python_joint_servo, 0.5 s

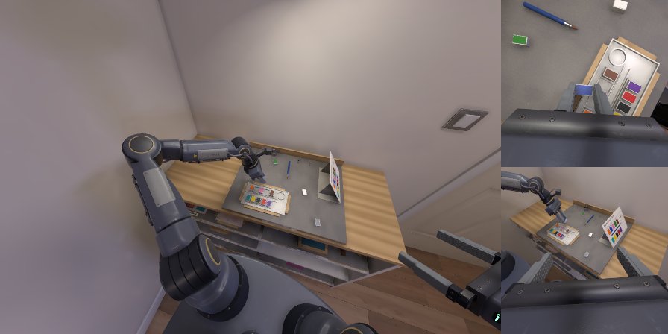R joints 16 -31 -18 126 36 69 84, 291 -250 347, 59 64 -50, 73 -68 0, 110. L joints 52 54 65 104 117 -49 -22, 506 189 84, 23 -37 -90, -85 -52 0, 29. Torso joints 504. Base. Camera 42 34 715, 60 28 -75, 43 -90 0
right.servo_j([0.272, -0.547, -0.319, 2.198, 0.630, 1.204, 1.465])
right.gripper.move(0.110)
left.servo_j([0.907, 0.934, 1.135, 1.818, 2.035, -0.861, -0.379])
left.gripper.move(0.029)
torso.move(0.504)
base.move(0.000, 0.000, 0.000)

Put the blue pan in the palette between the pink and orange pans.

left.servo_j([1.017, 1.027, 1.201, 1.822, 2.096, -1.003, -0.827])
left.gripper.move(0.024)
